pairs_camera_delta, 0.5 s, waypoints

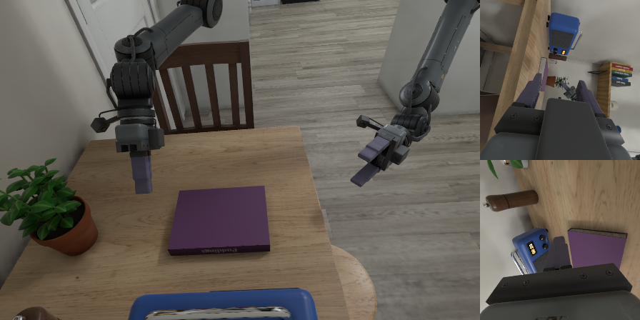R -192 55 542, 7 100 7, 5 -7 100, 0. L 274 19 608, -76 50 -42, -8 -71 -70, 70. Camera 1285, -8 -72 -69

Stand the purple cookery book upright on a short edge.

R: position x=+6 y=+44 z=+43 | L: position x=+5 y=+44 z=+42 rotation rx=+0.0 ry=+0.0 rz=-0.1
